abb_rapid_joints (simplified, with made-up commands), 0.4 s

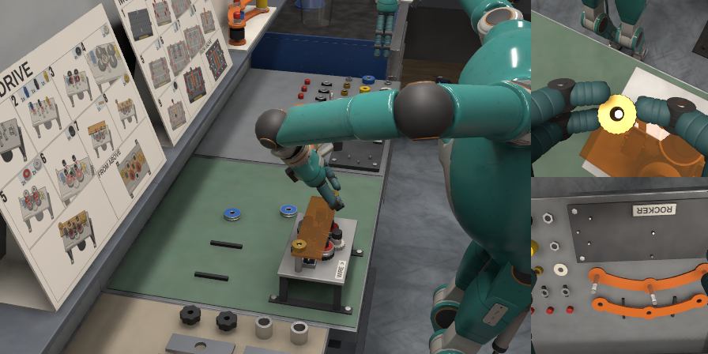R joints 80 91 -37 126 -64 105 150, 321 -296 253, 0 0 -100, -1 100 0, 126, tips 0 -75 146, 12 74 147, -12 74 147. L joints 113 83 -117 97 -36 84 132, 354 298 137, -47 -38 -80, -44 88 -16, 18, tips 0 19 130, 12 -14 130, -12 -19 131. Torso joints 476. Base. Camera 216 1522 919, 20 -83 -52, -97 -23 0
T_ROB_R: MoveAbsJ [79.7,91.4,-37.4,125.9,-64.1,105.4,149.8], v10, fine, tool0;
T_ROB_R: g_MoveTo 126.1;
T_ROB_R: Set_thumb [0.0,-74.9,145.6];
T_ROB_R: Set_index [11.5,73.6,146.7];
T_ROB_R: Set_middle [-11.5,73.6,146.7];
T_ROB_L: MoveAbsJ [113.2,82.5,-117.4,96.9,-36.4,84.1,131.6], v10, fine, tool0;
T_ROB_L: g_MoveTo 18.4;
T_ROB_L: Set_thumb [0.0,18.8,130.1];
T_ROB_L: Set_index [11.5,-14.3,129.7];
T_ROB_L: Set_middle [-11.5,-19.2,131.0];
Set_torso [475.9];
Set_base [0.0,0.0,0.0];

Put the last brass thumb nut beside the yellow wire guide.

T_ROB_L: MoveAbsJ [113.2,82.6,-117.4,97.0,-36.5,84.0,131.7], v10, fine, tool0;
T_ROB_L: g_MoveTo 23.3;
T_ROB_L: Set_thumb [0.0,22.1,129.9];
T_ROB_L: Set_index [11.5,-16.4,129.6];
T_ROB_L: Set_middle [-11.5,-22.5,131.0];
